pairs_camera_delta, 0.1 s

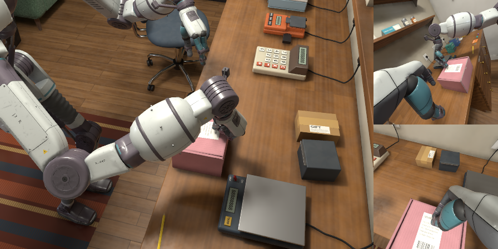R 106 10 1138, -38 21 90, 83 50 24, 0, tips 22 50 153, 25 66 155, 9 54 92. L 34 -249 1250, 12 79 60, -51 -47 72, 46, tips 21 -13 154, 21 -103 155, 9 -55 93. Base. Camera 1743, 0 -66 -75

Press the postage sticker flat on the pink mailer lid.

R: position x=-17 y=-4 z=+1 rotation rx=+0.0 ry=-0.1 rz=+0.1 thumb thumb_x=+0 thumb_y=+4 thumb_z=-1 index index_x=+1 index_y=-5 index_z=-1 middle middle_x=+0 middle_y=+0 middle_z=-4 | L: position x=+0 y=+0 z=+0 grip=+1 thumb thumb_x=+0 thumb_y=+0 thumb_z=+0 index index_x=+0 index_y=+0 index_z=+0 middle middle_x=+0 middle_y=+0 middle_z=+0 | base forward=+0 left=+0 turn_left=+0.0
